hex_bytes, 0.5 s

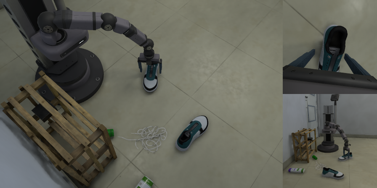R 58 1365 968, 9 100 -2, 98 -9 -16, 128. Camera 1409, -1 87 49, 100 1 0

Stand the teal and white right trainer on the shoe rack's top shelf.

8038049087FE818804000
